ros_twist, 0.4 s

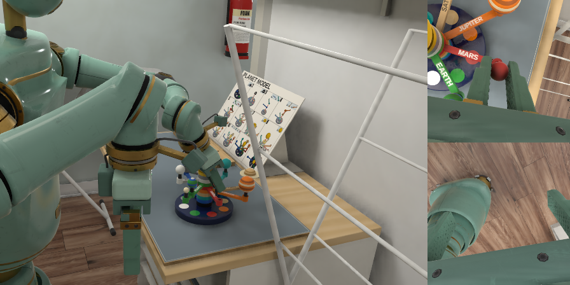R 338 -367 245, 0 0 -100, 0 -100 0, 110. L 527 11 138, 46 15 -87, 32 -95 0, 18. Base. Camera 353 -890 601, 16 92 -36, 99 -15 7

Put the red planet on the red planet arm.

right_twist: {linear: {x: 0.000, y: 0.000, z: 0.000}, angular: {x: 0.00, y: 0.00, z: 0.00}}
right_gripper: {position: 0.110}
left_twist: {linear: {x: 0.021, y: 0.006, z: -0.012}, angular: {x: 0.00, y: 0.00, z: 0.00}}
left_gripper: {position: 0.001}
cmd_vel: {linear: {x: 0.000, y: 0.000}, angular: {z: 0.000}}
